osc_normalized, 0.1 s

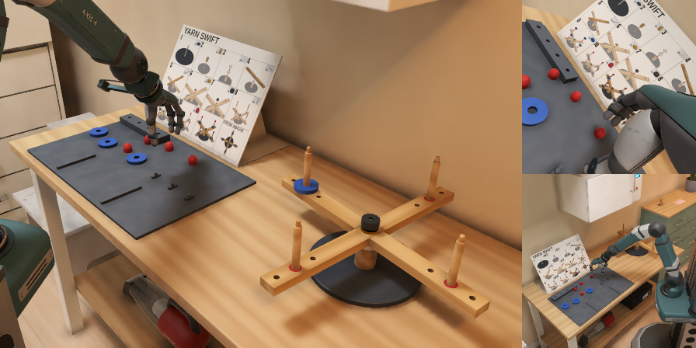R 557 -187 111, 0 -1 -100, 93 -37 0, 62, tips 15 8 124, 24 85 126, 7 85 126. Base. Camera -559 -531 655, 87 9 -49, 11 -99 1

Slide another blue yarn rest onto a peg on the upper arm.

[0.058, 0.114, -0.041, -0.006, 0.002, 0.061, -0.31, 0.000, 0.000, 0.000, 0.000, 0.000, 0.000, 0.000, 0.000, 0.000, 0.000, 0.000, 0.000]
